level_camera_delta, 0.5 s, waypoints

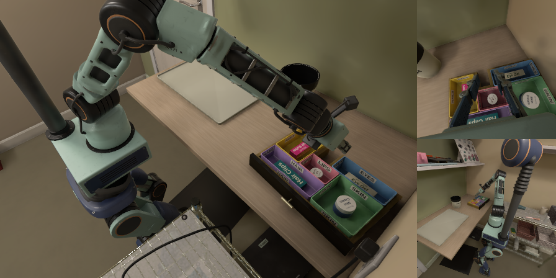R 323 567 490, 55 76 34, 57 -4 -82, 41. Base. Camera 712, -5 73 68, 100 7 0

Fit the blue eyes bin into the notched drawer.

R457466504500500500519 B500500500
